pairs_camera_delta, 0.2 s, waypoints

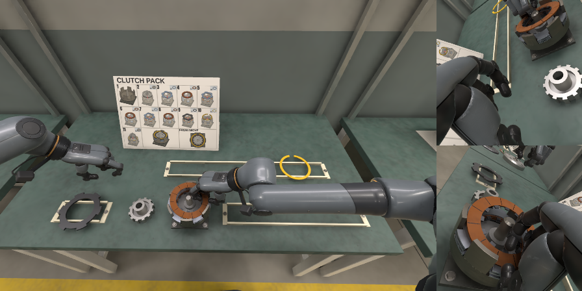R -43 172 602, -25 68 69, -92 -39 5, 8, tips 17 28 108, 25 61 110, 6 44 72, -13 40 64. L -346 93 588, 0 67 75, -94 25 -22, 24, tips 18 -19 108, 26 -74 109, 6 -44 74, -13 -41 67. Base. Camera 633, 0 -67 -74

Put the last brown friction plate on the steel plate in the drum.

R: position x=+0 y=+0 z=+0 rotation rx=+0.0 ry=+0.0 rz=+0.0 grip=+2 thumb thumb_x=+0 thumb_y=-1 thumb_z=+0 index index_x=+0 index_y=+2 index_z=+0 middle middle_x=+0 middle_y=+0 middle_z=+0 ring ring_x=+0 ring_y=+0 ring_z=+1 | L: position x=+0 y=+0 z=+0 grip=+1 thumb thumb_x=+0 thumb_y=+0 thumb_z=+0 index index_x=+0 index_y=+0 index_z=+0 middle middle_x=+0 middle_y=+0 middle_z=+0 ring ring_x=+0 ring_y=+0 ring_z=+0 | base forward=+0 left=+0 turn_left=+0.0
